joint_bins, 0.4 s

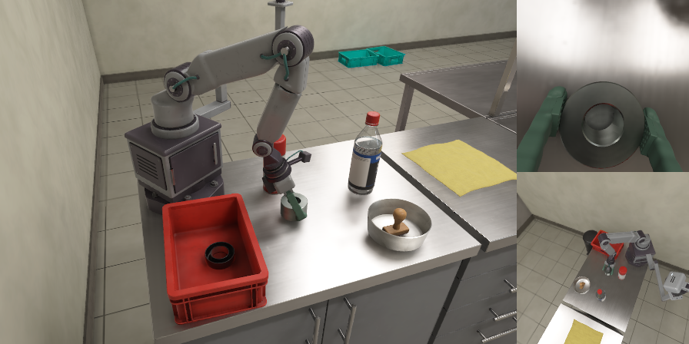R joints -12 62 140 158 43 -20, 310 123 855, 26 32 -91, 78 -63 0, 74. Camera 729 -548 1488, -53 64 -56, 78 63 -1

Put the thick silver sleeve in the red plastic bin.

128 105 138 122 117 135 158
